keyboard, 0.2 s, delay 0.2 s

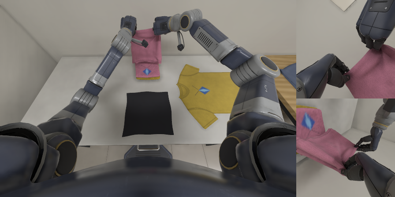R 72 309 650, 5 42 91, -99 17 -2, 0, tips 20 46 124, 20 63 126, 5 55 127, -12 50 122, -28 52 109. L -84 309 649, 0 64 76, -17 75 -63, 0, tips 14 -35 124, 22 -50 126, 2 -50 126, -13 -47 122, -28 -49 109. Base. Head 0 60. Camera 1409, 0 87 50, 100 0 0

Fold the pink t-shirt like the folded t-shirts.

R> f3 w16 i2 q2 l3 L> f3 w16 x1
